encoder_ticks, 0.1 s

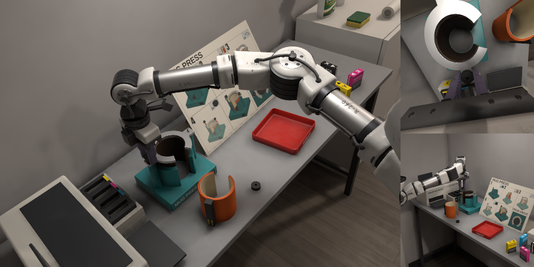R joints -6 103 -99 66 -75 88 139, 734 402 165, 0 -1 -100, -93 -38 0, 27. Torso joints 621. Base. Camera 43 439 816, 72 -20 -66, -36 -93 -12
1974,3216,926,2799,1194,3049,3631,27,621,0,0,2048

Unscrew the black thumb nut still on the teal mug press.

1975,3214,931,2800,1189,3051,3564,0,621,0,0,2048
